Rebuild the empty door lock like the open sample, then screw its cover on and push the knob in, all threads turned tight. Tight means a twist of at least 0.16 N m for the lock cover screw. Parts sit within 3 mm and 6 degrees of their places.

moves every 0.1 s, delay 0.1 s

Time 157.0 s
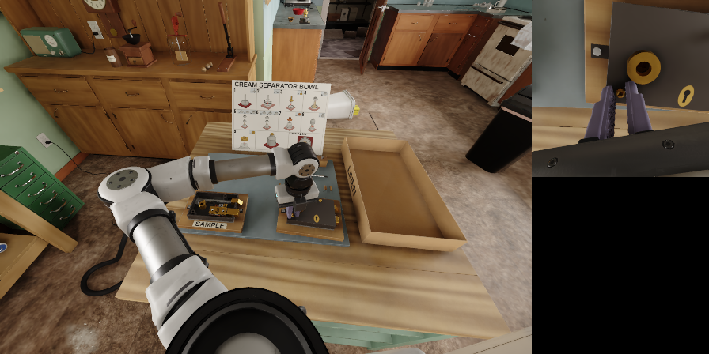C547 R520638335500600499596500527014e433580310

R500499500500448500500
R500500500500448500500
R500500500500447500500e500503500
R500500500500451500500
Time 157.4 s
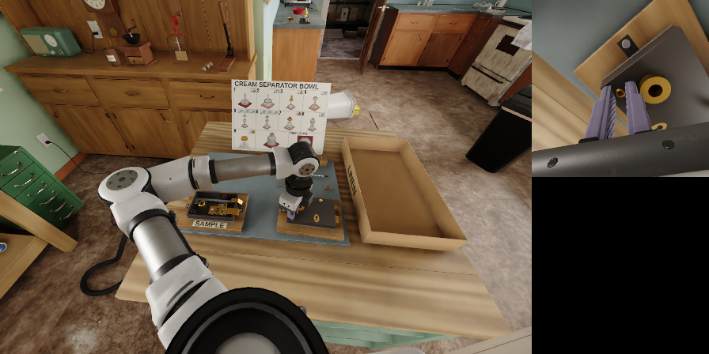C547 R520638335500600500550500587014e433580310

R500500500500469500500
R500500500
hold
R500500500500500500486
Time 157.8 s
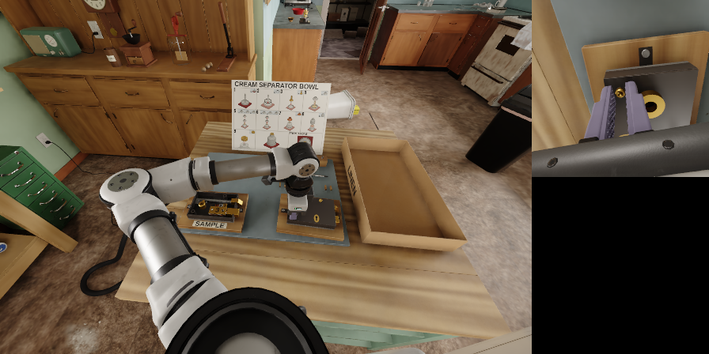C547 R520638335500600500505500600014e433581310

hold
hold
hold
hold
hold
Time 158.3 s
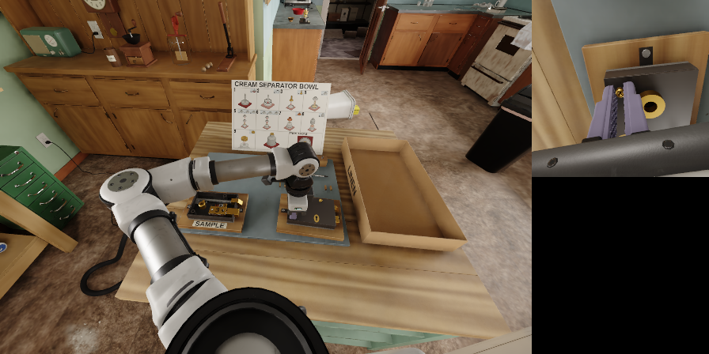C547 R520638335500600500505500600010e433581310

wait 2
R500500500500522500500
R500500500500543500500
R500500500500552500500
R500500500500552500500e500500500
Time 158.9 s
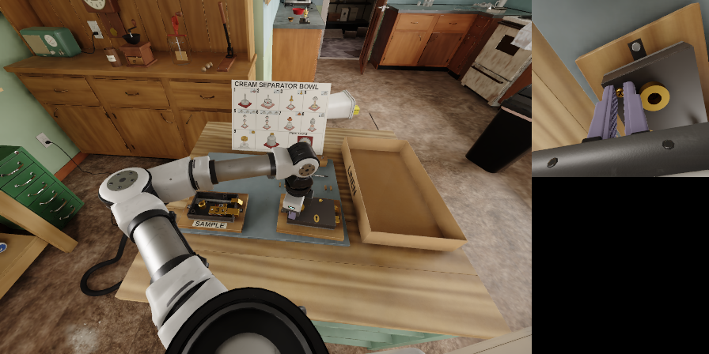C547 R520638335500600500544500590010e433580310

R500500500500552500500
R500500500500553500500
R500500500500553500500
R500500500500552500500
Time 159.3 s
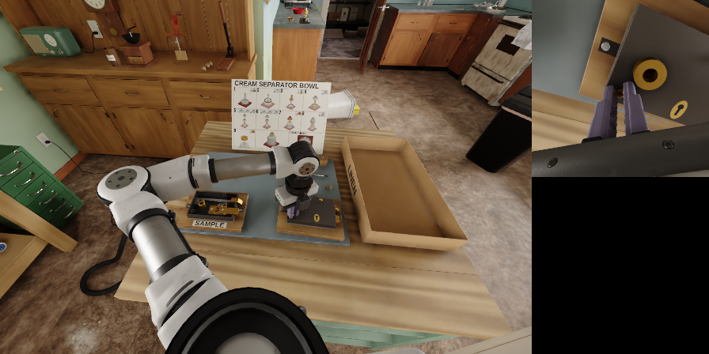C547 R520638335500600499594500533010e433579310

R500500500500552500500e500501500
R500500500500553500500
R500500500500553500500
R500500500500553500500
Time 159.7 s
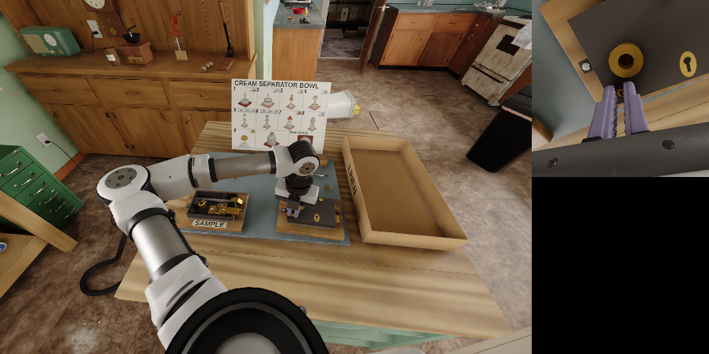C547 R520637335500600499591499458010e433578310

R500500500500552500500
R500500500500552500500
R500500500500553500500
R500500500500553500500
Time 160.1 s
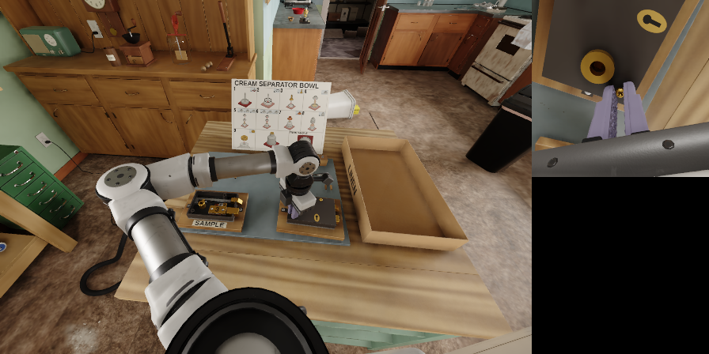C547 R520637335500600499535499406010e433577311

R499500500500552500500
R499500500500552500500e500503500
R500500500501553500500
R500500500501553500500
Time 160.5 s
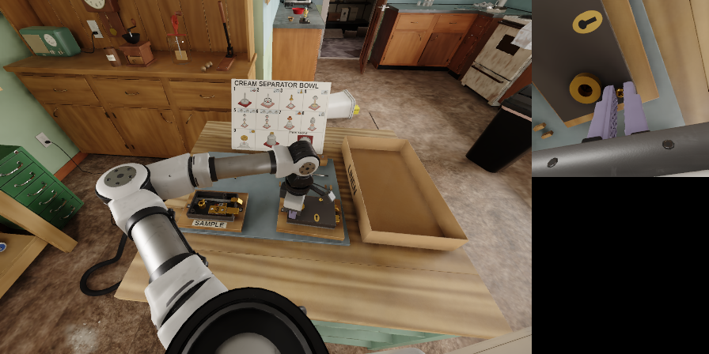C547 R520637335500600499459499409010e433577311

R500500500500552501500
R500500500500552501500
R500500501500553500500
R500500501500553500500e499502500
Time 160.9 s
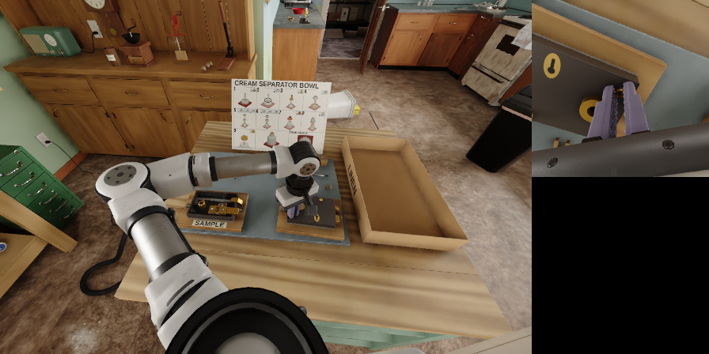C547 R520637335500600500407500463010e433577311

R500500501500552500500
R500500501500552500500
R500500501500553500500
R500500501501553500500
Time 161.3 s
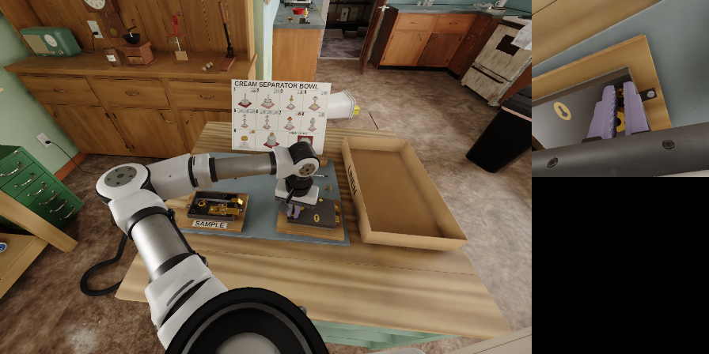C547 R520638335500600499408500539010e433577311

R500500501501552500500e500501500
R500500501500549500500
R500500500500531500500
hold
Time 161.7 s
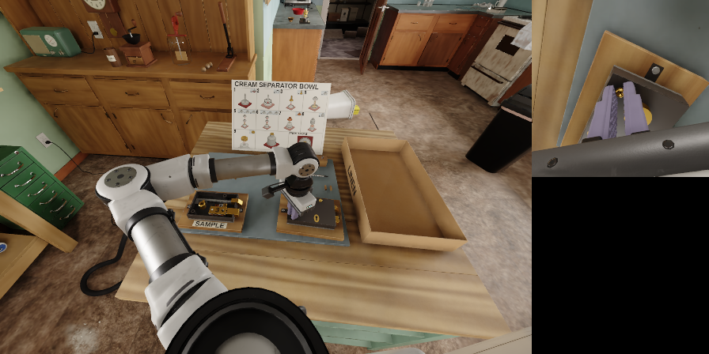C547 R520638335500600499457501590010e433578310

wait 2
R500500500500500500510
R500500500500501500504
R500500500500489500500
R500500500500468500500
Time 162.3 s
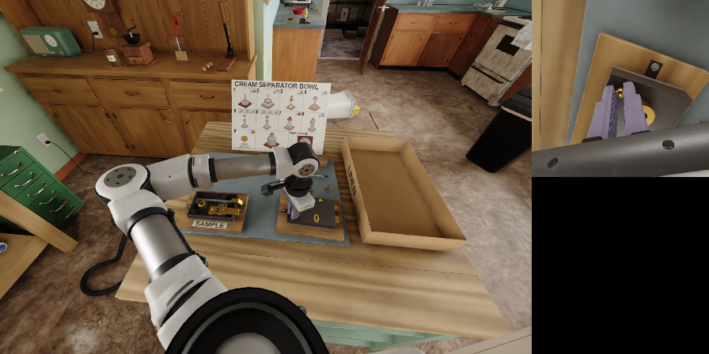C547 R520638335500600499461501592010e433578310

R500500500500453500500
R500500500500448500500e501502501
R500500500500447500500
R500500500500448500500
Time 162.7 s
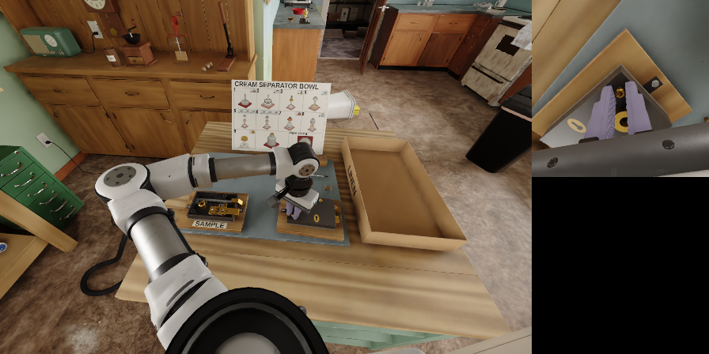C547 R520638335500600500416500554014e433577310

R500500500500448500500
R500500500500448500500e500502501
R500500500500447500500
R500500500500447499500
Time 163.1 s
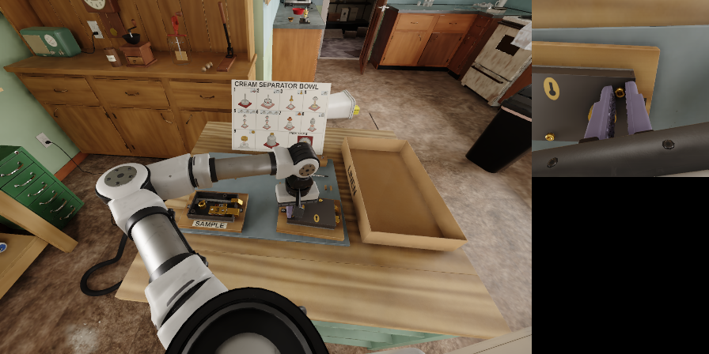C547 R520638335500600500402500479014e433578311

R500500500500448499500
R500500500500448500500e500504500
R500501500499448500500
R500501500499448500500
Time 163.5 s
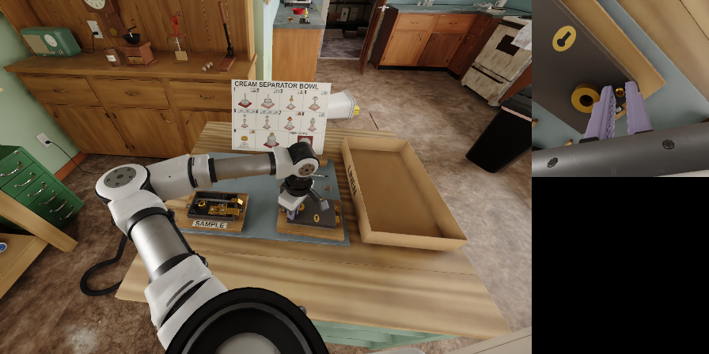C547 R520638335500600500445500417014e433578310

R500500500500447500500
R500499500500447500500
R500500500500448500500
R500500500500448500500e498503499
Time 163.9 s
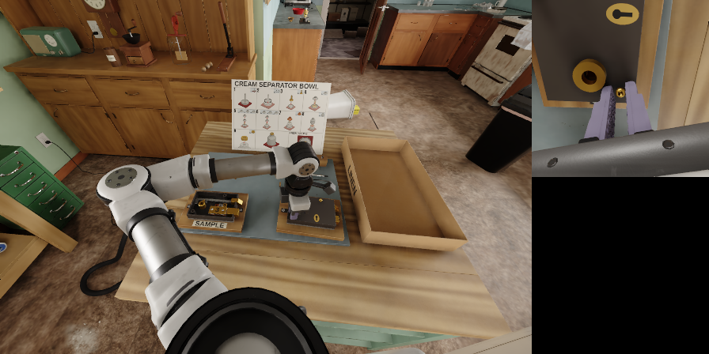C547 R520638335500600499519499402014e433578310

R500500500500448500500
R500500500500447500500
R500500500500447500500
R500500500500448500500
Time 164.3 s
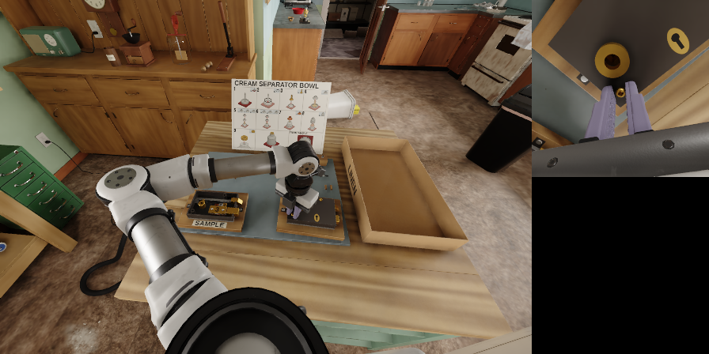C547 R520638335501600499583499444014e433578310

R500500500500448500500
R500500500500448500500
R500500500500448500500
R500500500500447500500
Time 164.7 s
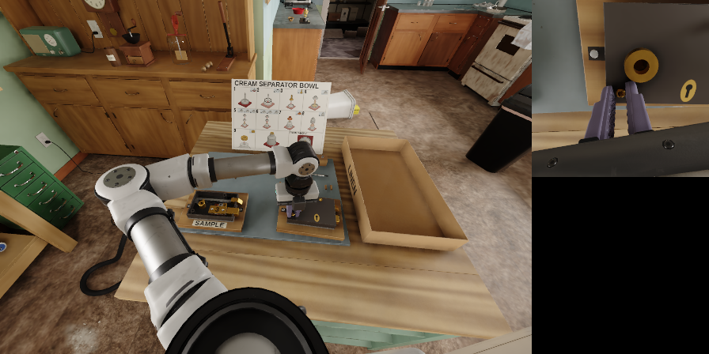C547 R520638335501600499598499518014e433577310

R500500500500447500500
R500500500500448500500
R500500500500448500500e501513500
R500500500500448500500
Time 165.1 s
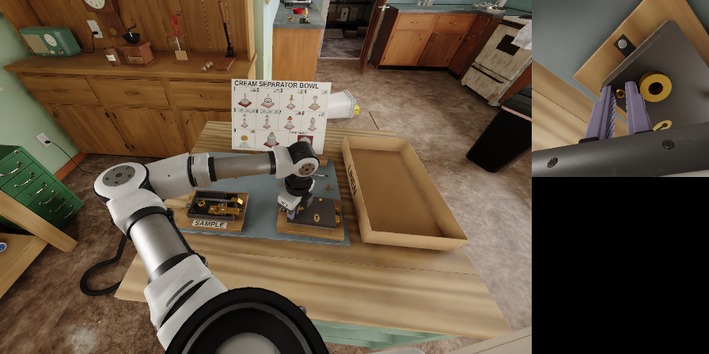C547 R520638335500600500558500582014e433577310

R500501500500459500500
R500501500500480500500
hold
hold
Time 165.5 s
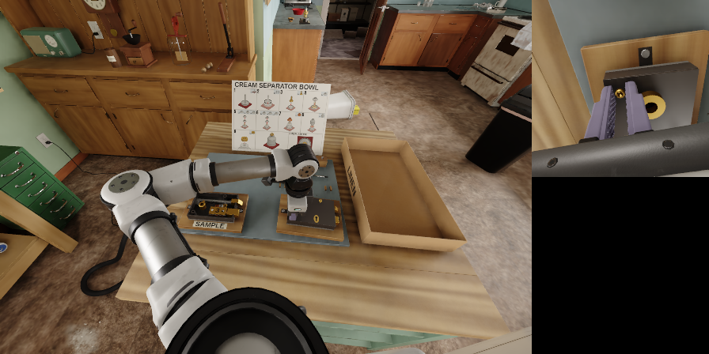C547 R520639335500600500505500600014e433582310

R500500500500500500487
hold
hold
hold
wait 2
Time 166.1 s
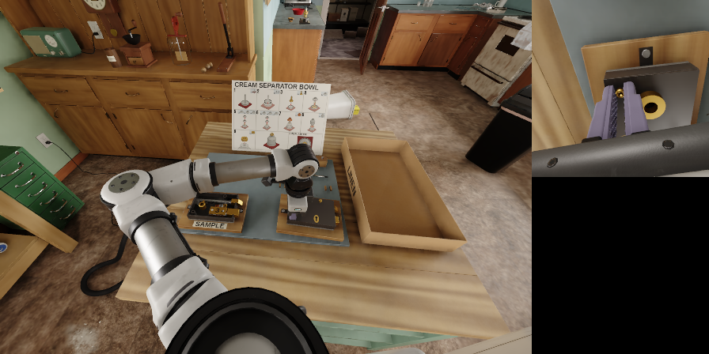C547 R520639335500600500505500600010e433582310

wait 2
R500500500500521500500
R500500500500543500500
R500500500500552500500e500500500
R500500500500552500500
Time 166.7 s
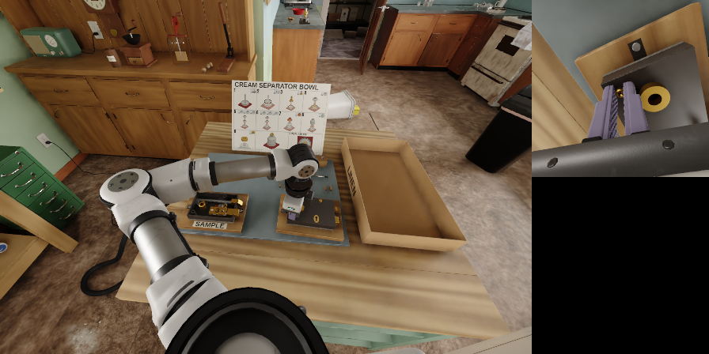C547 R520639335501600500544500590010e433581310

R500500500500552500500
R500500500501553500500
R500500500501553500500
R500500500500553501500e501501501
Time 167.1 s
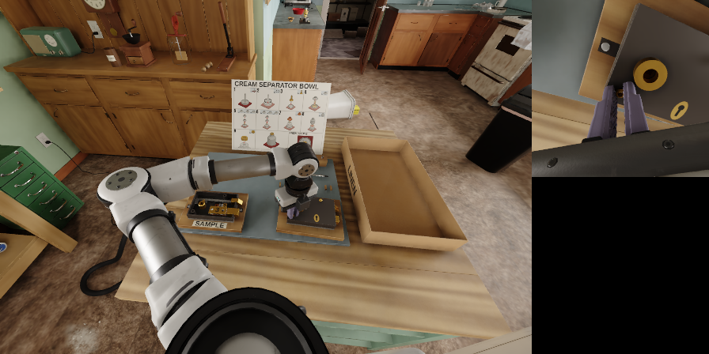C547 R520638335501600500594499533010e433580310

R500500500500552501500
R500500500500552500500
R500500500500553500500
R500500500500553500500
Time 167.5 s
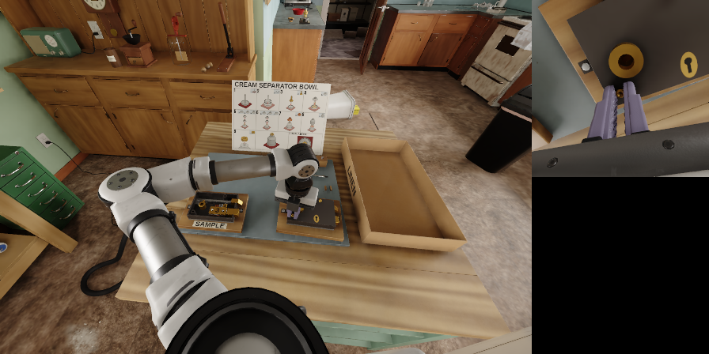C547 R520639335501600500591499458010e433580310

R500500500500552500500e500500500
R500500500501552500500
R500500500501553501500
R500500500500553501500
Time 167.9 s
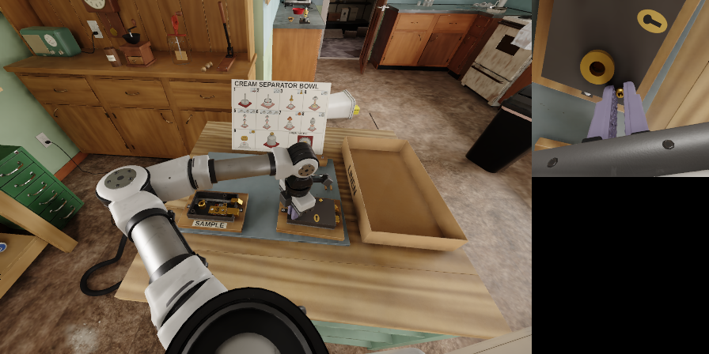C547 R520638335501600500535500406010e433579310

R500500500500552501500e500502500
R500500500500552500500
R500500500500553500500
R500500500500553500500
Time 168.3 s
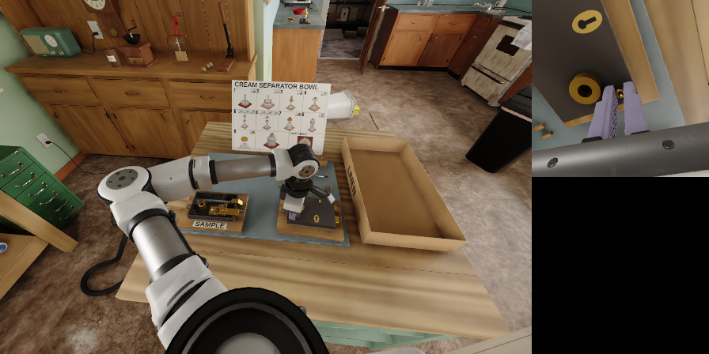C547 R520639335500600500459500409010e433579310

R500500500500552500500
R500500500500552501500e500500501
R500500500501552501500
R500500500500553500500
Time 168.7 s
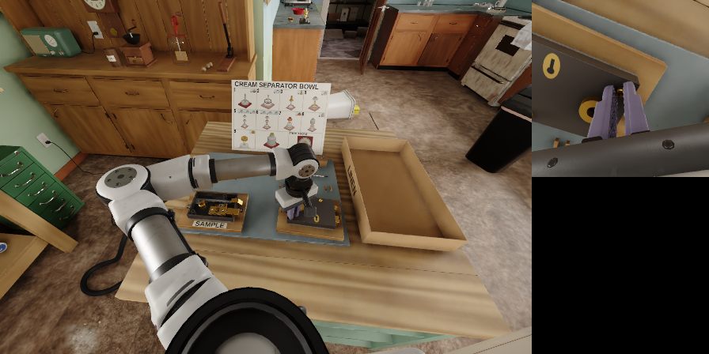C547 R520639335500600500407500463010e433578310

R500500500500553500500
R500500501500552500500
R500500501500552500500e499502500
R500500500501553501500
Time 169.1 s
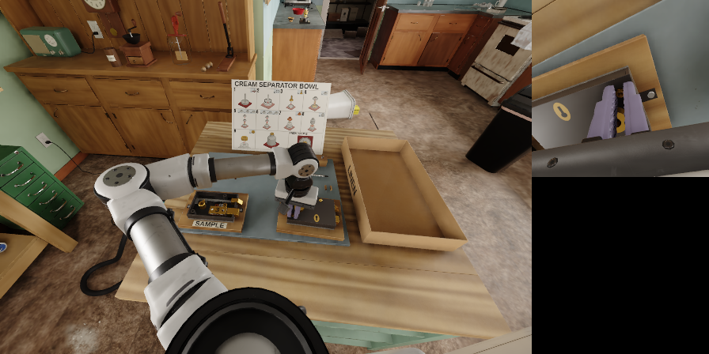C547 R520639335501600499408501539010e433577310

R500500500501553500500
R500500500500549500500
R500500500500531500500
hold
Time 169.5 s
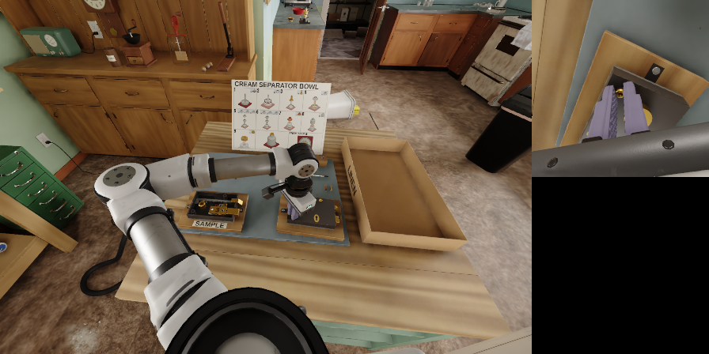C547 R520639335501600500457501590010e433577310

hold
hold
R500500500500500500510
R500500500500500500504
R500498500
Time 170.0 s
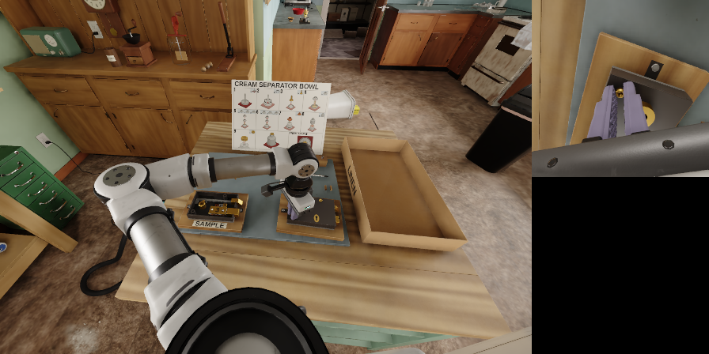C547 R520639335501600499460501592010e433577310

R500495500
R500489500
R500483500
R500483504503495500504
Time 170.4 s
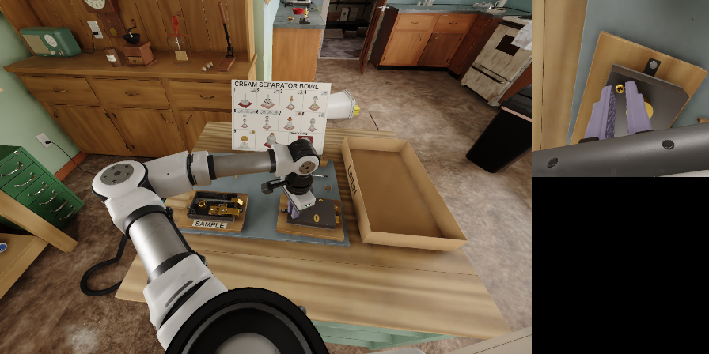C547 R520635335501600500460501592014e433575310

R499489513507486498500
R499494520510478496509e495499495
R499496524511472495500e495504496
R498497525512470493505
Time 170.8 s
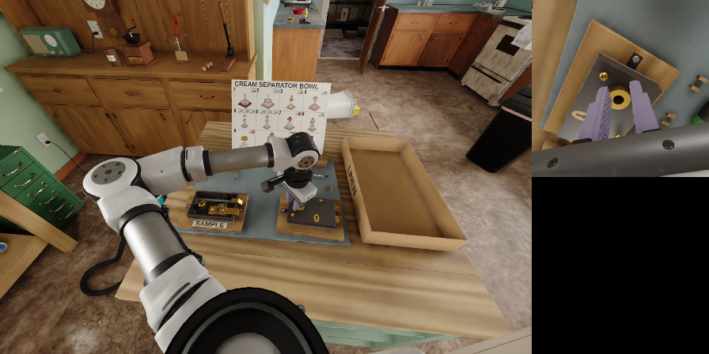C547 R520631341503599511440493579023e432572309

R498497526513470492500
R498497525513471490506
R499496526512471488500
R499497526510471486506
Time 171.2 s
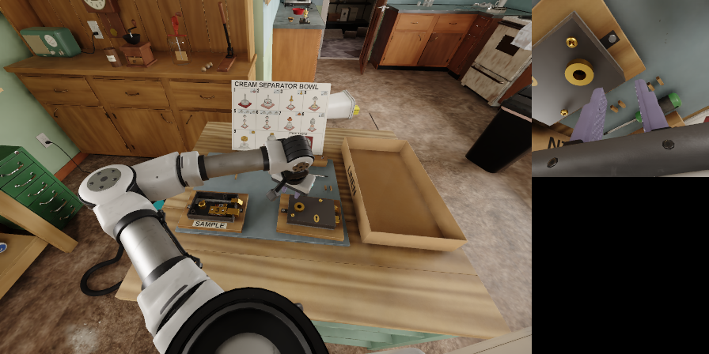C547 R519630352506595531410492544034e430575307

R499497526508471485500e496521496
R498498525504471483505
R498499525501471481500
R499500524497472481500
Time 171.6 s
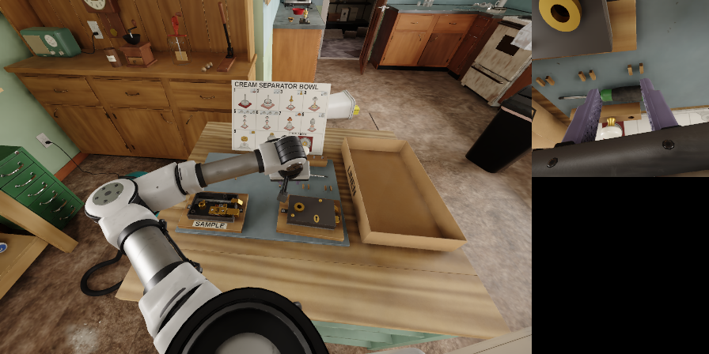C547 R519629363512590543401512501045e428583305

R499500523493472480500
R500501521488473480500
R500503520485475481500
R500503519482476483500
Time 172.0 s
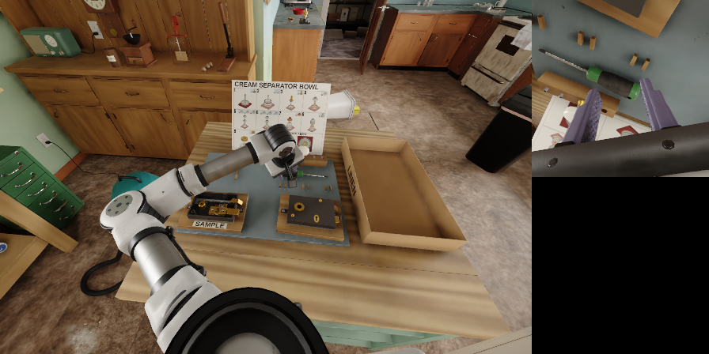C547 R519629373521591537416536459045e430592305

R500503518479476484500e514516510
R500503516477477485500e516512512
R500504516475477486500
R500503516474477488500
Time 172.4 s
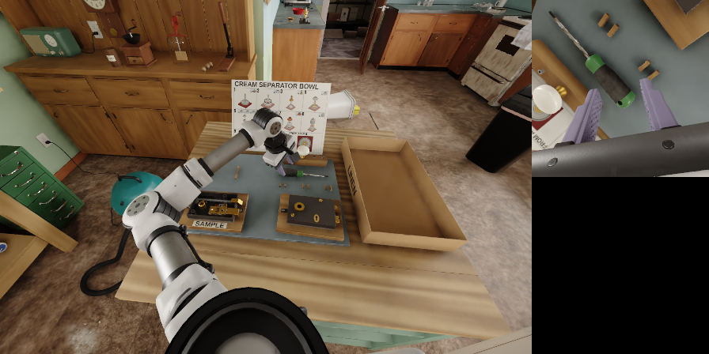C547 R519630380532593516446532422045e435598310

R501503516474478490500
R501505516474479492500
R500510516473479494500
R500516513477482496500
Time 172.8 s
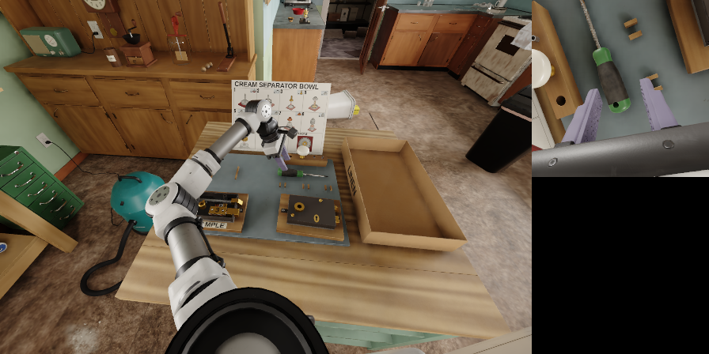C547 R519632387544589492478501402045e444598317

R500522508485489497500
R499520504493495499500
R499511501
hold
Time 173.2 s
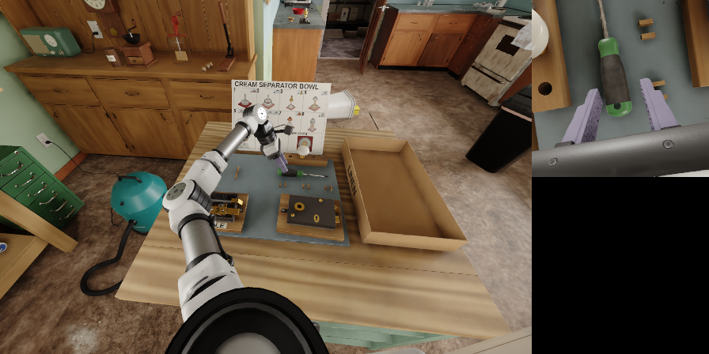C547 R519640390549585481493482402045e452600321

R500500500
hold
R500502501
R499505502500501500500
R499510502
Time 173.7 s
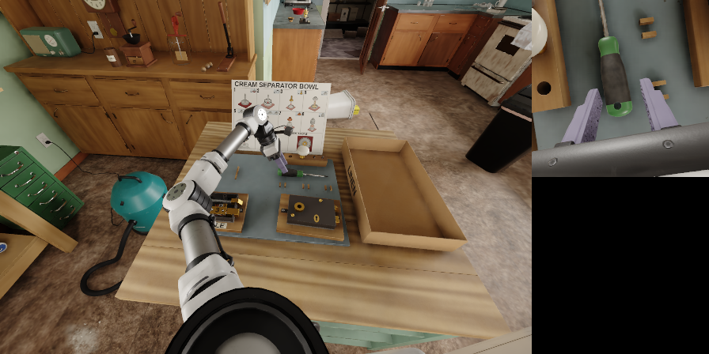C547 R519641391548585481492483402045e452601321

R500514501
R500515500500500500497
R500512500500500500496
R500508500
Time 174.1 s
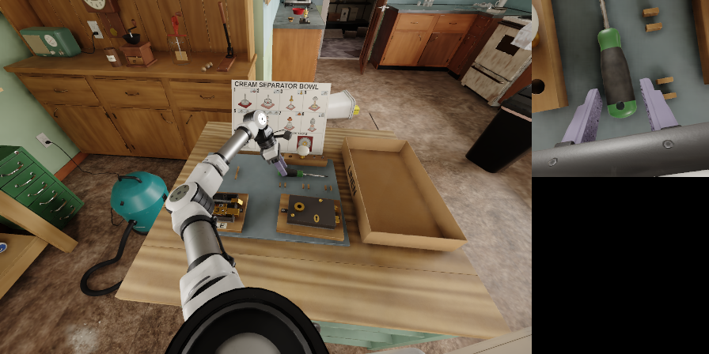C547 R519646391548585480492482402045e453603321

R500505500
R500503500
hold
R500501500500500500497
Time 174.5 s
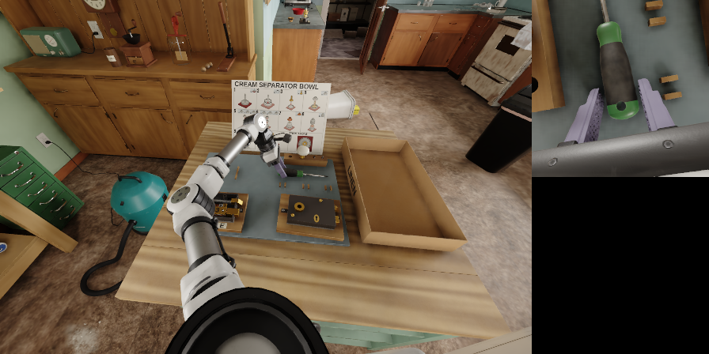C547 R518648391548585480492482402041e453604320

hold
R500500500500500500497
hold
R501500500500500500497
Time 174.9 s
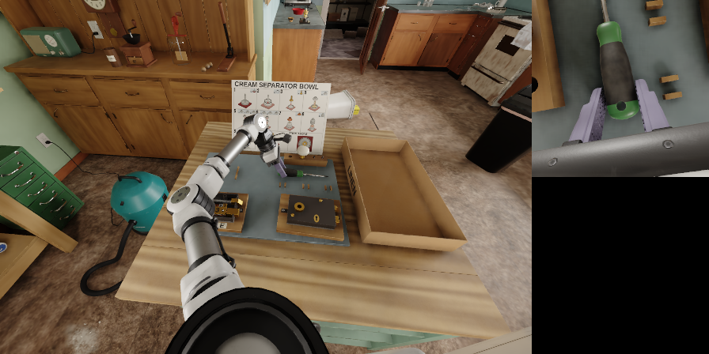C547 R518648391549585481492482402035e453604320

hold
hold
R500500500
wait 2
R500488500505500500500
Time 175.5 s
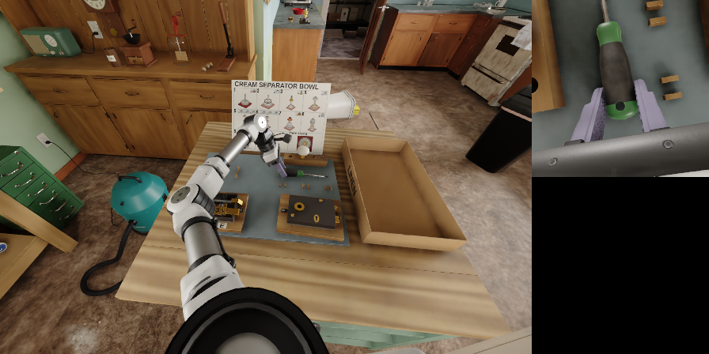C547 R519648391548585481492482402032e453604320

R500475500509500499500
R499467500511500499500
R500466500510500499500
R500465501507500499500e492491498
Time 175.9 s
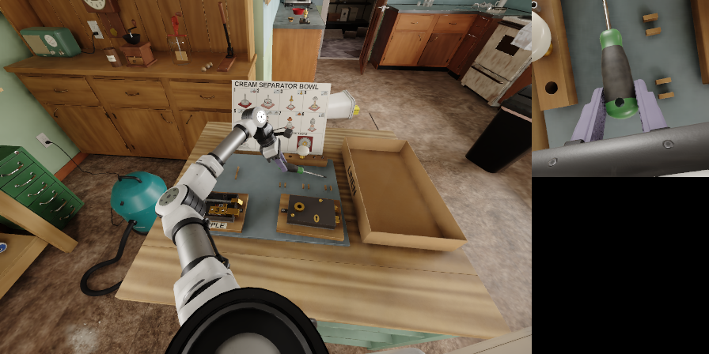C547 R519638391549587492491495400032e448602318

R500465501
R501465500501500500500
R501465500
R500468499
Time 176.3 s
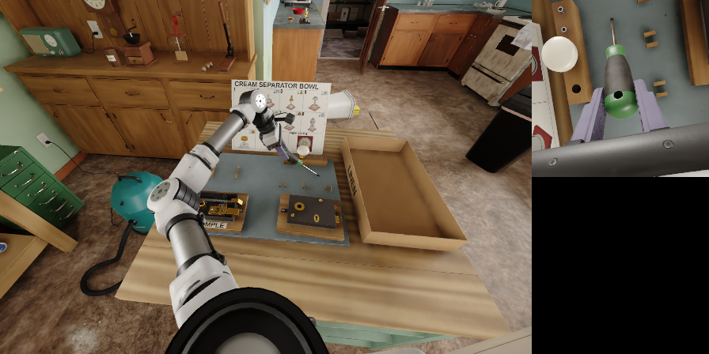C547 R519623391549587496492500400032e446596318

R500472500
R500483500
R500494500
hold
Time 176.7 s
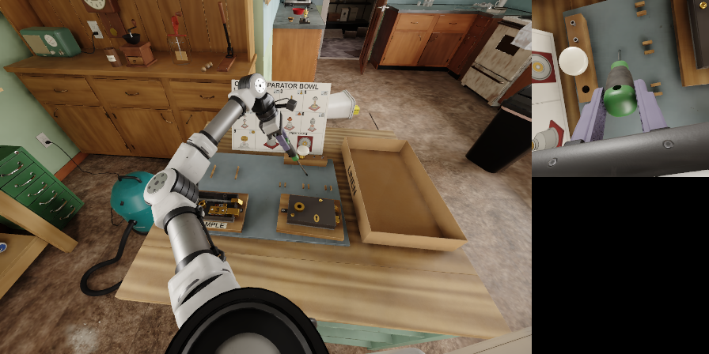C547 R519613391549587496492500400032e446590320

hold
R500500500500500499490
R500500500500500500490
R500500500500500500490
hold
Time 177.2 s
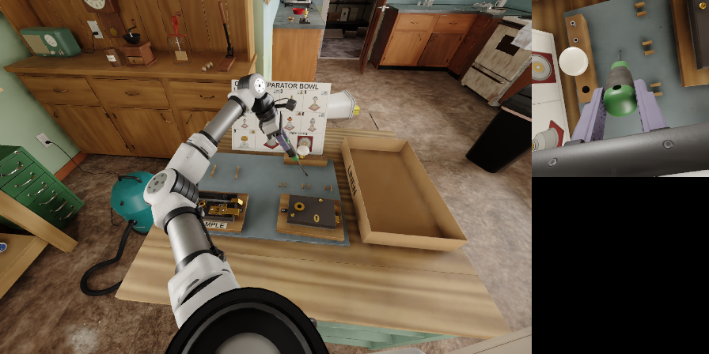C547 R519613391550587496492500400032e446590319

hold
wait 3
R500496500
R500491500
R500480500
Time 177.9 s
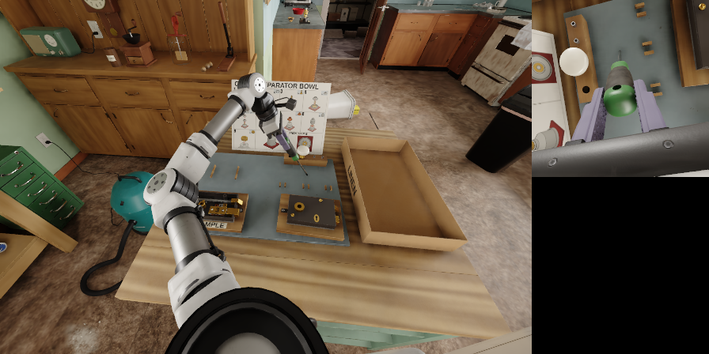C547 R519612391550587496492500400031e446590319

R500470500
R500458498499498500500
R501451495497494501500
R501461485490480505500
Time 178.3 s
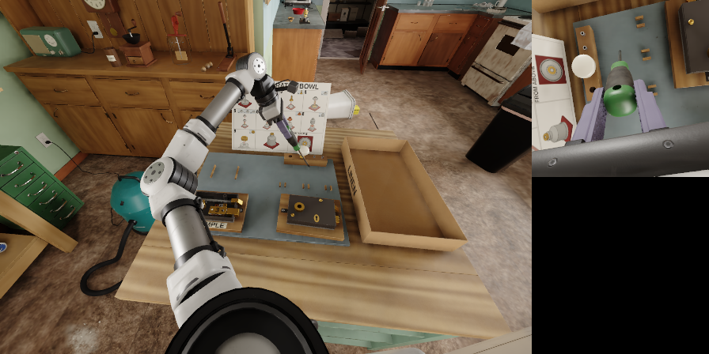C547 R519598391550587496494499400031e447583321

R502477475483466508500
R502491470480459509500
R502497469480456509500
R502500468481454509500e487486489
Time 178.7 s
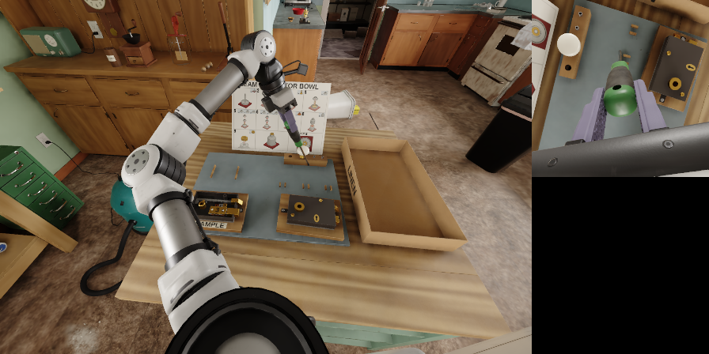C547 R519589380540591497543478413031e444572319

R502500468483453509500e488485489
R502500468484453509500
R502499468485453508500
R502499468487452508500
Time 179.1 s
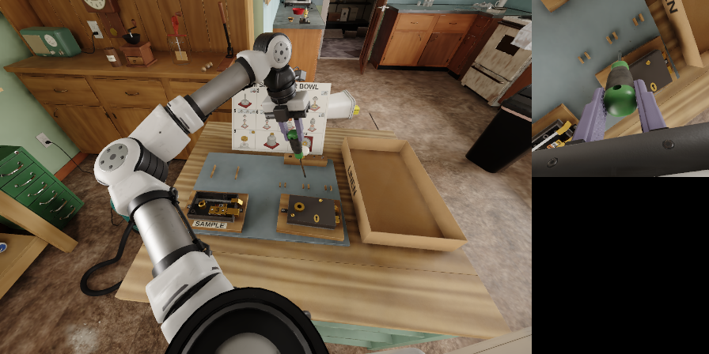C547 R520589366529596498590472468031e438565314

R502499468489451509500
R502499469490451509500
R502499469491451508500
R502499468493451508500e501470486
